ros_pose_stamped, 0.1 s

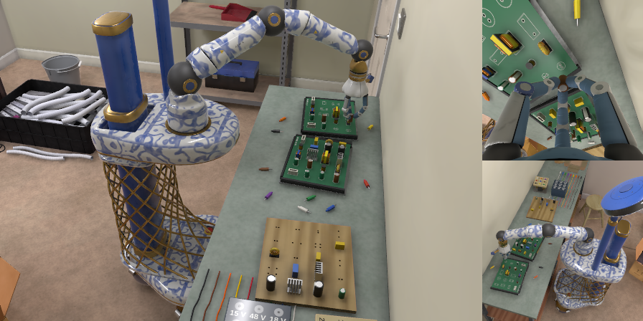R 616 239 100, 2 0 -100, 43 -90 0, 12, tips 0 -13 146, 13 7 146, -12 7 146. Base. Camera 517 -1204 940, -17 78 -61, 98 22 0
pose: {position: {x: 0.6160, y: 0.2394, z: 0.0999}, orientation: {x: -0.976, y: -0.218, z: -0.008, w: 0.001}}
gripper: {position: 0.0124}
thumb: {thumb_x: 0.0000, thumb_y: -0.0134, thumb_z: 0.1460}
index: {index_x: 0.0129, index_y: 0.0070, index_z: 0.1459}
middle: {middle_x: -0.0124, middle_y: 0.0074, middle_z: 0.1460}
base: {forward: 0.0000, left: 0.0000, turn_left: 0.000}

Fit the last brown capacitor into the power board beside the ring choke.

pose: {position: {x: 0.6179, y: 0.2478, z: 0.0792}, orientation: {x: -0.977, y: -0.213, z: -0.009, w: 0.004}}
gripper: {position: 0.0000}
thumb: {thumb_x: 0.0000, thumb_y: -0.0070, thumb_z: 0.1432}
index: {index_x: 0.0048, index_y: 0.0030, index_z: 0.1417}
middle: {middle_x: -0.0044, middle_y: 0.0021, middle_z: 0.1412}
